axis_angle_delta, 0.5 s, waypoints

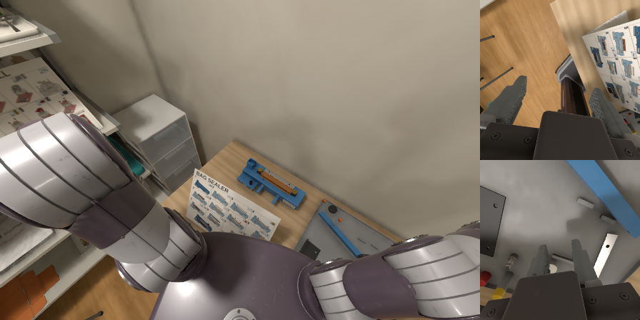R 176 -409 91, 1 1 -100, 11 -99 -1, 35. L 171 410 391, 0 0 -100, 48 -88 0, 94. Base. Camera 13 15 908, 59 14 -80, 22 -97 0

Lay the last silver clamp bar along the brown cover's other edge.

right position: -10.3 -8.4 -3.2; rotation: -0.02 0.03 -1.00 20.2
left position: -0.1 0.0 0.0; rotation: 1.00 -0.04 -0.04 0.1
base: 0.0 0.0 0.0
